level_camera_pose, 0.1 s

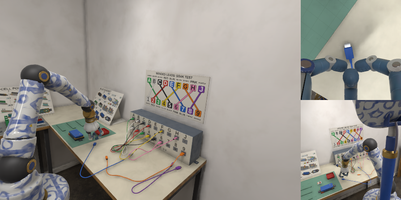R -338 518 927, 4 98 19, 81 8 -58, 16, tips 0 -15 133, 13 8 133, 15 -8 101. Base. Camera 561, 1 24 97, 100 -6 0
R416630482504598519581508442016t500500500i500500500m500500500 B500500500

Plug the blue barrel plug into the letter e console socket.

R416630482504598519581508442018m503498494
